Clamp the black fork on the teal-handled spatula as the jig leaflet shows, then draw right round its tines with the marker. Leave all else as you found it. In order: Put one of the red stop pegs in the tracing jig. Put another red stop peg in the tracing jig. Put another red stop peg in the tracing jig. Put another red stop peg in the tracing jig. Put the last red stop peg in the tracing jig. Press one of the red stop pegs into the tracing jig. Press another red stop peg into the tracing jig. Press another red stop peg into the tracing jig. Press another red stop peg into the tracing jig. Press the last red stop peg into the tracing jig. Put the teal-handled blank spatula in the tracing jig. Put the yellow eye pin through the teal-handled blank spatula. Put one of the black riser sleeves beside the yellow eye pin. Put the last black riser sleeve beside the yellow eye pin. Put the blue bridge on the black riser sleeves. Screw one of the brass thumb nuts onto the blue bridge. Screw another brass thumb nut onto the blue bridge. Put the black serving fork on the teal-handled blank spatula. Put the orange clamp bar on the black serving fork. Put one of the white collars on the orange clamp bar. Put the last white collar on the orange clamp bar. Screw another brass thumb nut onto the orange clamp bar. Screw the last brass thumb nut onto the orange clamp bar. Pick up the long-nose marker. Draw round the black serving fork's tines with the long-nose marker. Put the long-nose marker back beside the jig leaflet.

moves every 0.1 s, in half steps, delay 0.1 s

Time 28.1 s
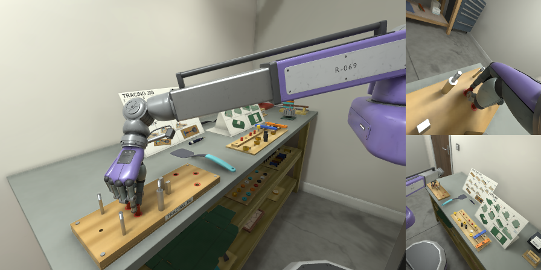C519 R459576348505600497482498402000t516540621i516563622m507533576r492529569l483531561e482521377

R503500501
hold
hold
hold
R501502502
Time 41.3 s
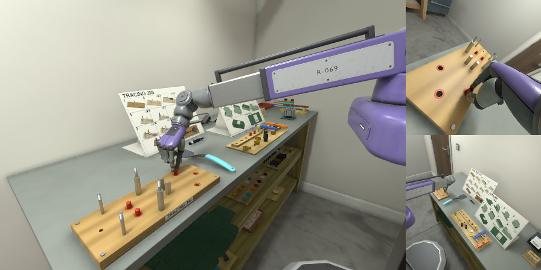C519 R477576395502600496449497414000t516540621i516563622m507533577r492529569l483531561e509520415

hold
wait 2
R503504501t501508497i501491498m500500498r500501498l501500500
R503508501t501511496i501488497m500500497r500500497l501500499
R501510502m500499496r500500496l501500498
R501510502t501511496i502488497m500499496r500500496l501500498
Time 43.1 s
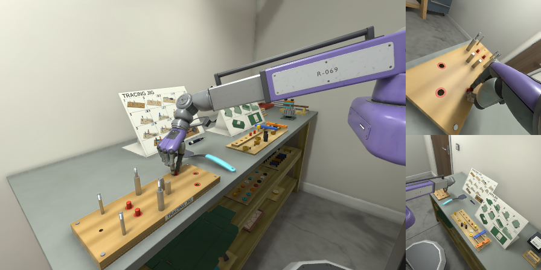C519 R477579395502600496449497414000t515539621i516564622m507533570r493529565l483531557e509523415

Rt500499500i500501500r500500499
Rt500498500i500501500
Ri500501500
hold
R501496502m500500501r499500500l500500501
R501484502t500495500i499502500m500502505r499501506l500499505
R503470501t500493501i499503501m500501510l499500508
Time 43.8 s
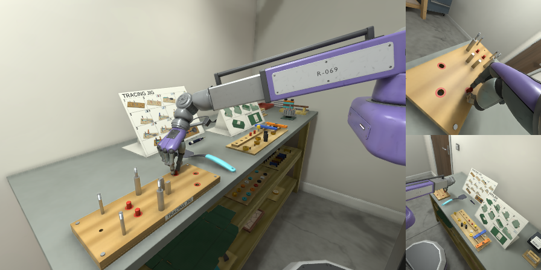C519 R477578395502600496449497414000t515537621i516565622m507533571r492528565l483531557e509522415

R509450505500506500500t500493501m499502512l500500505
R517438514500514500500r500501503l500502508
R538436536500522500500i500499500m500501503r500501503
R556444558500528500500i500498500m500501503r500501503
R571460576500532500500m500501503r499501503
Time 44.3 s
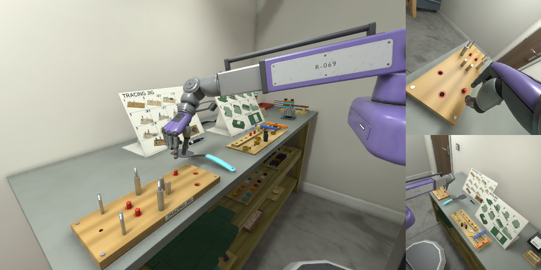C519 R482564401501600496439497421007t515530622i515568623m506535583r492530574l482531567e516511417

R578478588500536500500m500501503r499501503l500501502
R577490595502540499500m500501502l500501502
R574496598504542498500r500500501
R569500601504542498500
R568502603504544498500
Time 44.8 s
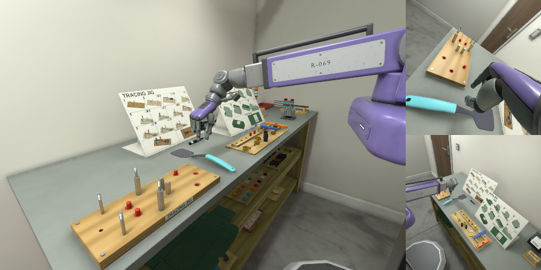C519 R502560425500600496415498447007t515529622i515566623m506536586r491532578l482532570e541506429

R564504605504544498500
R563504608504544498500
R562502606504542498500
R565498607504540498500
R570496603504538498500
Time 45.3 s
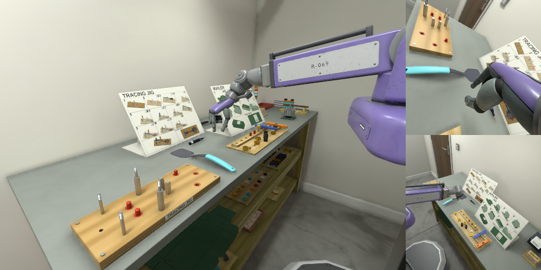C519 R519560453499600498401499484007t515529622i515566623m506536587r491531578l482532570e561506442

R574494598502534499500
R580490591502530499500
R586486586503528497500
R593484581503522497500
R599488574502516499500
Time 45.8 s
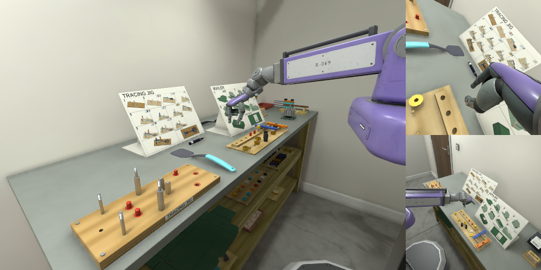C519 R540557477500600499401500513007t515529622i515566623m506536587r491531578l482532570e578504455

R598504564
R592520555
R567542538501500497500
R541558523
R520554511
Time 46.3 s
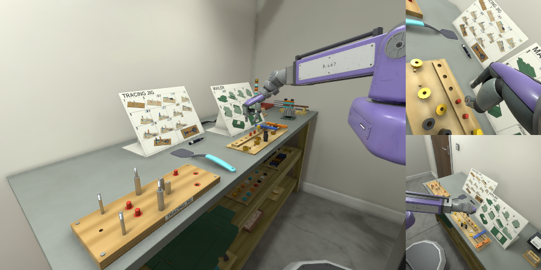C519 R562563491499600499402499518007t515529622i515566623m506536587r491531578l482532570e597506466

R508538503
R502520499
hold
R500500500
hold
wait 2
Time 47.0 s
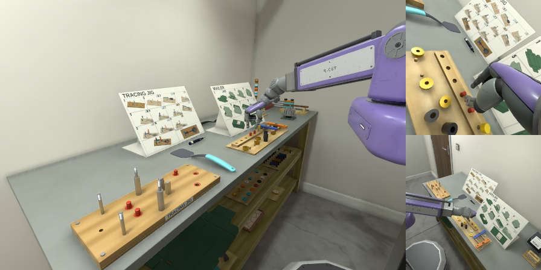C519 R564570492500600500402500518007t515529622i515566623m506536587r491531578l482532570e599514468

hold
R497500499
hold
R499500498
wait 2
R502510499
R502520499
R502524499
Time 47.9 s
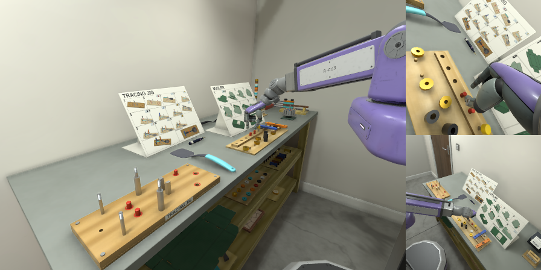C519 R564571492500600500402500518007t515529622i515566623m506536587r491531578l482532570e599514467

R501526502t500502500i500498500
R500526500t500506500i501495499
R500520500i501495499
R500510500t500505500i500497500
Rt500504500i500502501
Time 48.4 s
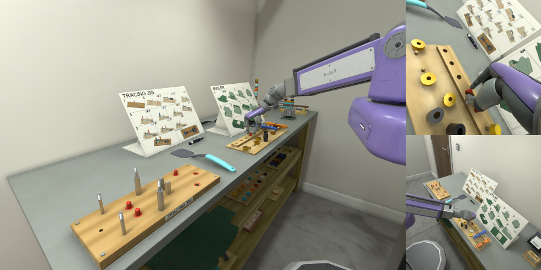C519 R564578492500600500402500518001t515534622i516562622m506536587r491531578l482532570e599520468

Rt500504500
Rt500505500i500499500
Rt500505500i500496499
Rt500503499i500495499
Rt500504498i500497500m500499499r500500499
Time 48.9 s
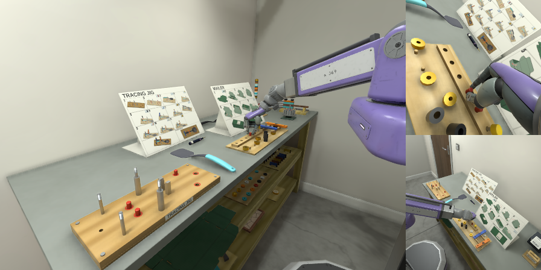C519 R564578492500600500402500518000t515538623i516563622m506537587r491531578l482532570e599520468

Rt501508496i501495499m500498496r500499496l501499497
R502498499t501507497l501499496
R502486499m500498496r500499496
R499470498500498500500t500506498m500498496r500499496l501499496
R495454493500492500500m500498496r500499496l501500496
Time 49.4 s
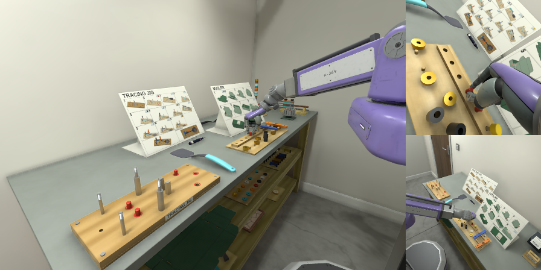C519 R564577492500600500402500518000t515539622i516562622m506535584r491531575l482531566e599520468

R487442486500484500500m500498496r500499496
R468442466500476500500m500499496r500499496l501500498
R445448446500470500500m501499496r500500496
R427464425500466500500
R420480413498464501500m500499496
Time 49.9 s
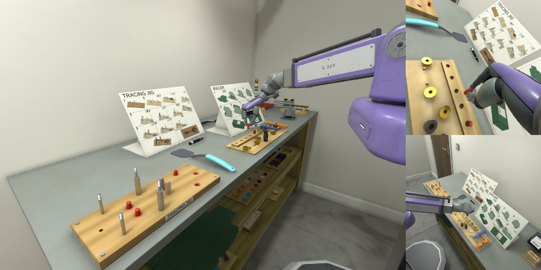C519 R557564485500600500400500501000t515539622i516562622m506534579r492529570l483531562e593508465

R417492407498464501500
R417498406498464501500
R420498402498466501500
R421498401499468503500
R425498400499468503500
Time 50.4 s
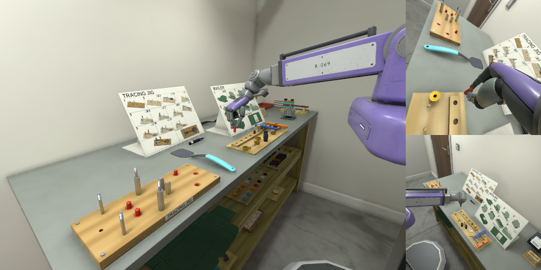C519 R535561461501600500405501469000t515539622i516562622m506533576r492529569l483531561e573506452

R428496396498470501500
R432492395498472501500
R433490392498472501500
R436488390498472501500
R440486389498472501500
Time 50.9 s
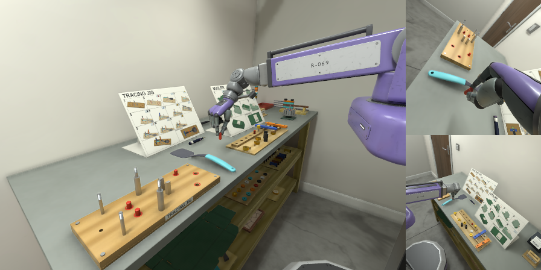C519 R516559433501600501417501444000t515539622i516562622m506533576r492529569l483531561e555504435

R448482387497474503500
R453480385497476503500
R457482383498476501500
R460490384498478501500
R466510388498480501500
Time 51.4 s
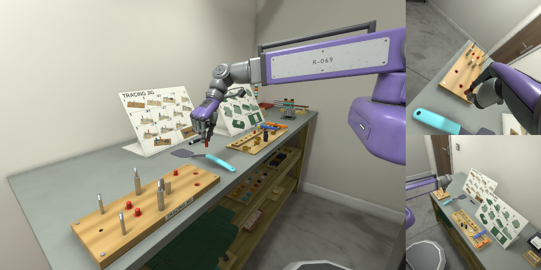C519 R502555403501600501433501426000t515539622i516562622m506533576r492529569l483531561e539501415

R474532398498480501500
R482560425496482502500
R491580454496484502500
R496570480498490501500
R499548494498494501500
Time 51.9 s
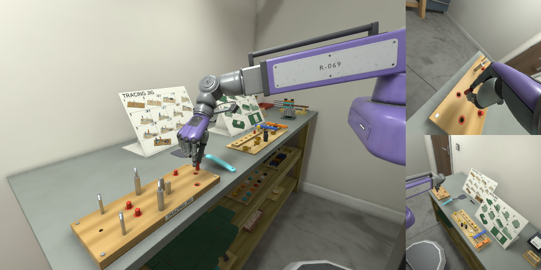C519 R495566380501600500447500415000t515539622i516562622m506533576r492530569l483531561e530510399

R503524501
Rt501505498r500500498
hold
R501498502
hold
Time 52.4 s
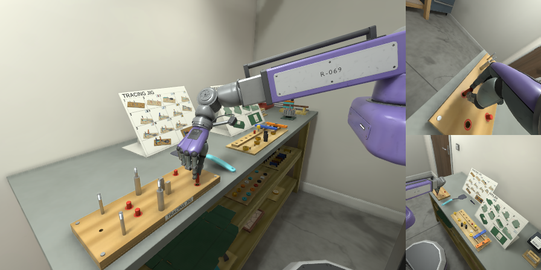C519 R495573379500600499449500414000t515539622i516562622m506533576r492529569l483531561e529516399

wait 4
R503498501
hold
hold
R502504504498500501500
R502508505496500500500
R503510503
R503510501
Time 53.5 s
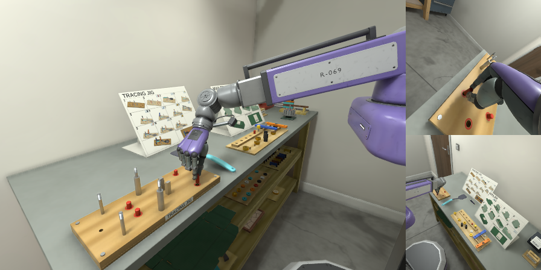C519 R495574380500600498449498414000t515539622i516562622m506533576r492529569l483531561e529517400

R503508501
R501506502
hold
hold
R503500501
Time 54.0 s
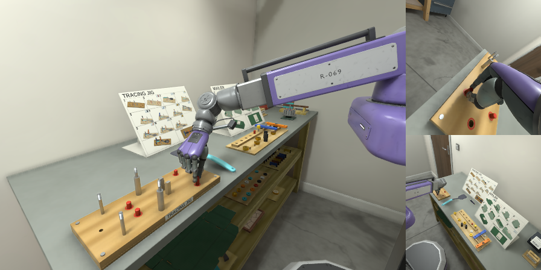C519 R495576380501600497449498414000t515539622i516562622m506533576r492529569l483531561e529519400

hold
hold
hold
R501504502
R501510502
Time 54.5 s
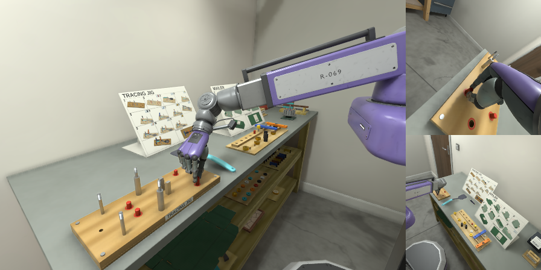C519 R495576380500600497449498414000t515539621i516562622m506533576r492529569l483531561e529519400

R501512502
R503510501
hold
hold
hold
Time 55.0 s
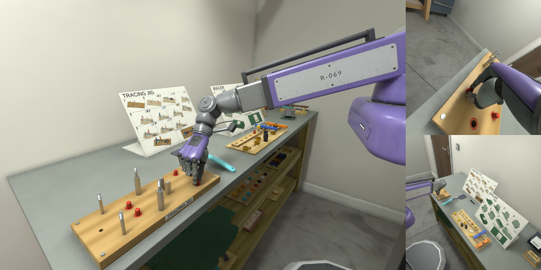C519 R495578380500600497449498414000t515539622i516563622m506533576r492529569l483531561e529521400

hold
Rt501503499i500496499r500500499
R501498502t500501500i500499500
Rt500499500i500501500r499500500l500500499
R503498501r499500500l500500499
R503496501t500499500i500501500r501500500l500500501
Rt500499500i500501500r501500500l500500501
Rt500498500i500502500
hold
Rt500497500i500502500m500501503r499500502l500500502
Rt500493500i500502500m500500505r499500503l500501504
Rm500500506l500502504
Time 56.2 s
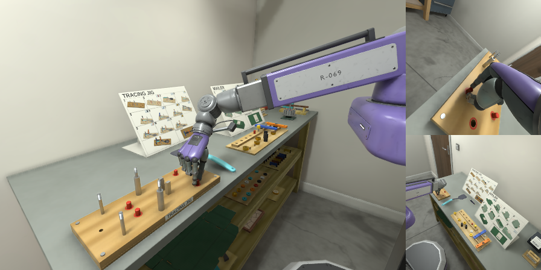C519 R495578380501600497449498414000t515536622i516566623m506533576r492529569l482531561e529521400

R500496500t500495500i499501500m500501506r500501503l500502504
R500484500m500501503r500501503l500501502
R501470502i499499500m500501503r500501503l500501503
R502450510500506500500i500499500m500501503r500501503
R502432525500514500500r500501503l500500502
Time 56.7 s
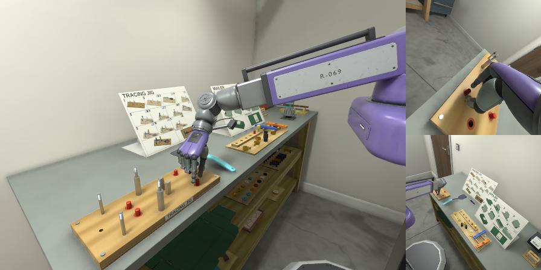C519 R495575380501600497449498414006t515530622i515567623m506534583r492531575l482533566e529518400

R505428555500520500500m500501502l500500503
R505434585500528500500m500502501
R510452607500534500500l500500502
R513470619500538500500
R519482627503540501500
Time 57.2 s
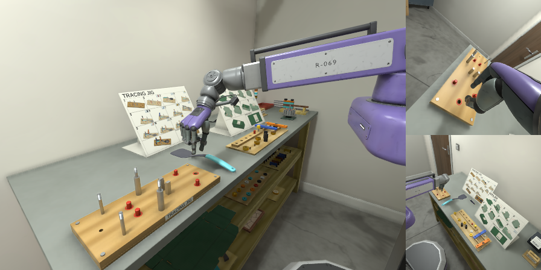C519 R496559396500600497432498427007t515530622i515566623m506536586r492532578l482533570e535505411

R525490625503542501500
R532494626502546499500
R537496624502548499500
R543496621502548499500
R551496620502550499500
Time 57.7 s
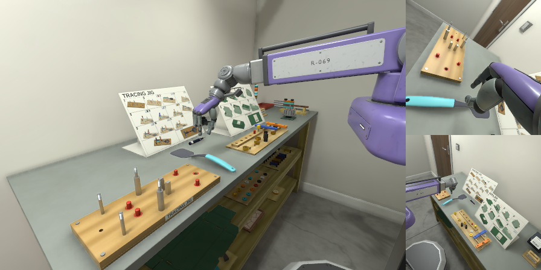C519 R503556429499600498409498459007t515530622i515566623m506537586r492532578l482533570e547502430

R555498615504548498500
R561500613504548498500
R566500611504546498500
R573500605502544499500
R578500603502544499500
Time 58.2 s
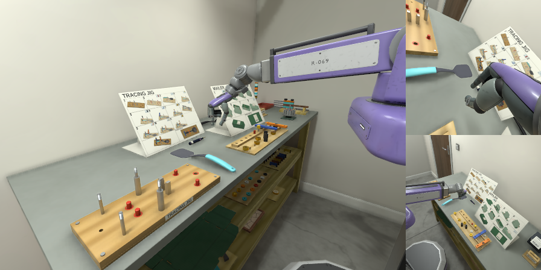C519 R518555460499600499400499502007t515530622i515566623m506537586r492532578l482533570e562502445

R583500599502542499500
R587500593503536497500
R593500588503534497500
R601502580502530499500
R605506569502524499500
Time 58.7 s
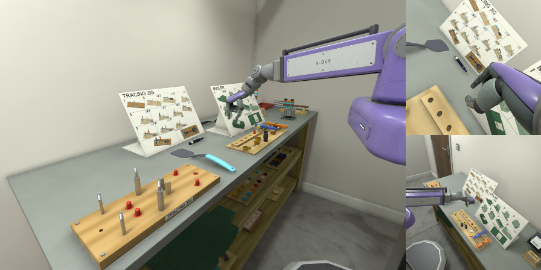C519 R540555485499600499407500537007t515530622i515566623m506537586r492532578l482533570e580502457

R610514561501518497500
R609526553501512497500
R589544537501506497500
R563558523
R533552510
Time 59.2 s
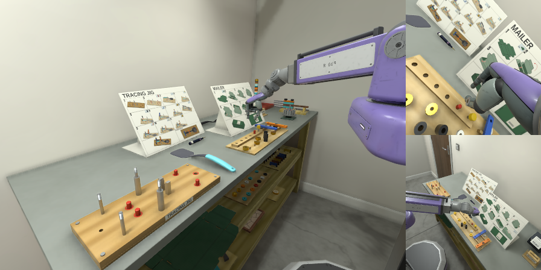C519 R567561500499600500413500550007t515530622i515566623m506537586r492532578l482533570e600506466

R512538503
R503520501
hold
R499500498
R499500498
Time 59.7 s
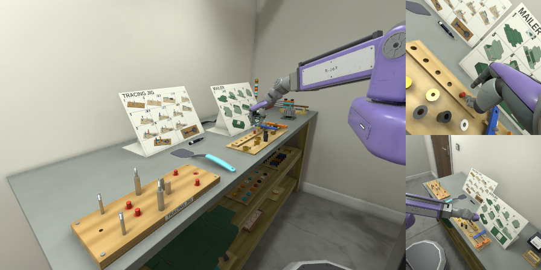C519 R571570501500600500413500550007t515530622i515566623m506537586r492532578l482533570e603513467

hold
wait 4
R499500498
hold
hold
hold
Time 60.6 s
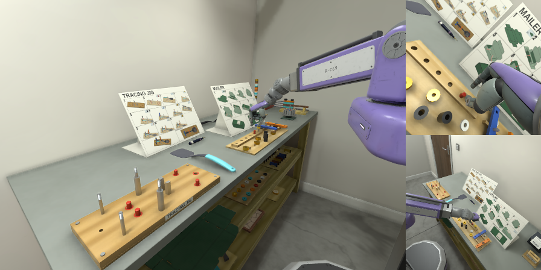C519 R571570501500600500413500550007t515530622i515566623m506537586r492532578l482533570e603513467

R501508497
R503520497501502502500
R502526499
R502526499t500501501i500498500
R500526500t500504500i501495499
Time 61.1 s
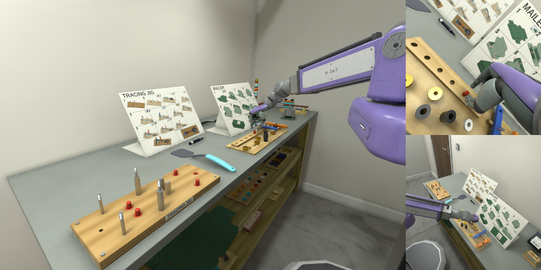C519 R571574501499600500414499551007t515530622i515566623m506537586r492532578l482533570e603517466

R500520500t500505500i501495499
R499512498t500505500i500497500
Rt500504500i499502500
Rt500504500
Rt500504500i500501500
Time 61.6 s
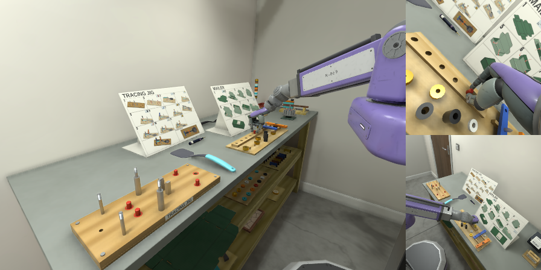C519 R571578501499600500414499551000t515536622i516563622m506537587r492532578l482533570e603520466

Rt500504500i500502501
Rt500504500
Rt500501500i500500501
Rt500499500i500497500
Ri500495499
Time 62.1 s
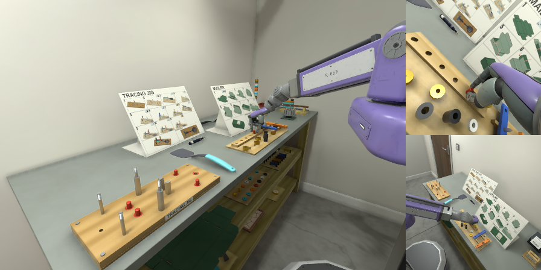C519 R571578501499600500414499551000t515539623i516565623m506537587r492532578l482533570e603520466

Ri501495499
Rt500501499i500501500
Rt501507497i500498499m500499499r500499498l501500499
Rt501509497i500496499m500498496r500499496l501499497
Rt501506498i501494499l501499496
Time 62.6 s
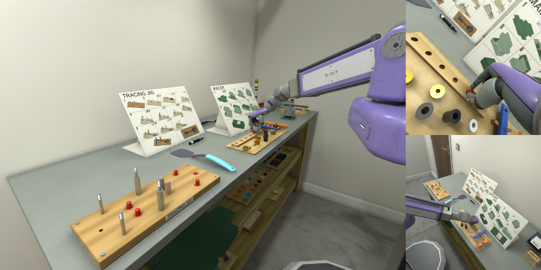C519 R571578501499600500414499551000t515539622i516563622m506536586r492531577l482533570e603520466

Rm500498496r500499496l501499496
R502496499m500498496r500499496l501499496
R502486499t500505498m500498496r500499496l501499496
R500472500500498500500m500499496r500499496l501500497
R494456496500490500500m500499496r500499496
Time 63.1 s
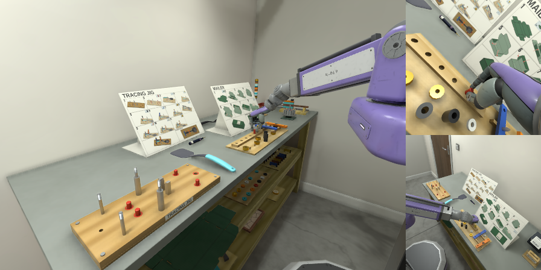C519 R572576501500600500414499551000t515539622i516562622m506534581r492530571l483531563e603519466

R486446489500480500500
R466446467500470500500m500499496r500500497
R442452449500462500500
R424468431500458500500
R414482420498456501500
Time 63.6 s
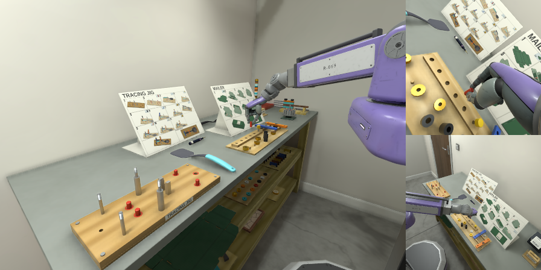C519 R562563492500600501404500528000t515539622i516562622m506533576r492529569l483531561e599509465

R412490414498458501500
R413494412498458501500
R414496409498460501500
R416494408499462503500
R417492407499464503500
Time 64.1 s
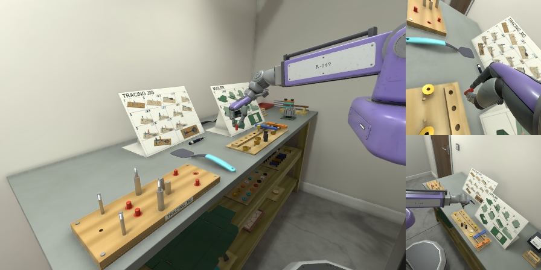C519 R539561469501600500401501490000t515539622i516562622m506533575r492529569l483531561e580506456

R421492406498466501500
R424490402498468501500
R425488400499470503500
R429484398499472503500
R434482396498472501500
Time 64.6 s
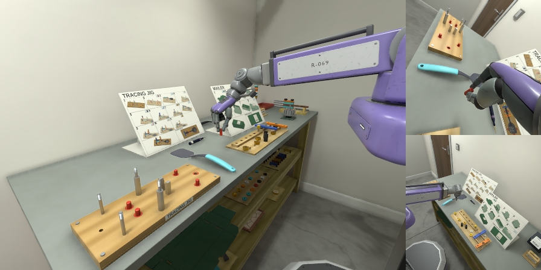C519 R518559444500600501408500461000t515539622i516562622m506533575r492529569l483531561e561504442

R438480394498472501500
R441480392498474501500
R444484389498474501500
R448492387496476502500
R452514392496476502500
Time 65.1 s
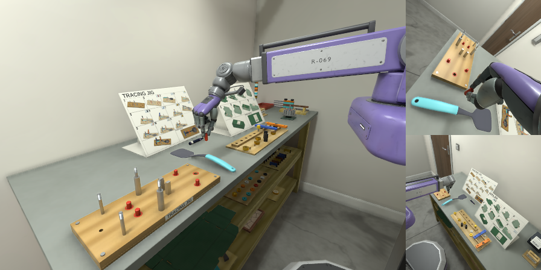C519 R502554415501600501421501439000t515539622i516562622m506533575r492529569l483531561e544500424

R460538404498478501500
R471564430499480503500
R483580457499482503500
R494570481498486501500
R498548495498492501500
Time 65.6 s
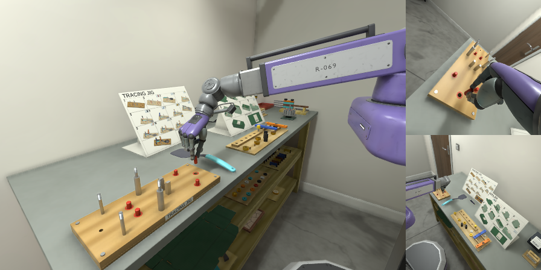C519 R493568396500600500433500425000t515539622i516562622m506533575r492529569l483531561e532510410

R500524500
R503508501
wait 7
R503498501
hold
hold
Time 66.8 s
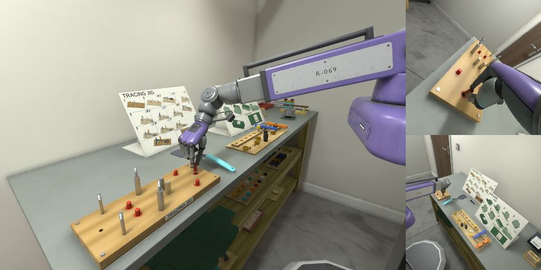C519 R493573396500600500435500424000t515539622i516562622m506533575r492529569l483531561e531516410

R503504503493500505500
R506510504490500507500
R506510504492500506500
R503508503
R503506501
